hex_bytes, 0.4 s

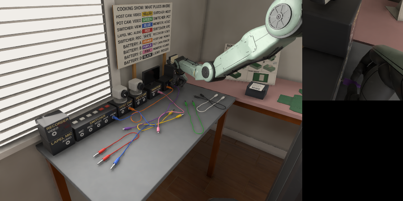R 177 614 1328, -39 91 12, 71 21 68, 0, tips 22 41 129, 25 66 131, 8 54 75, -14 52 67. Base. Camera 635, 0 48 88, 100 -1 0

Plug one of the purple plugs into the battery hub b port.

8327FD809800800800FFF80D8437D98147C07CE800800800800800800800800800
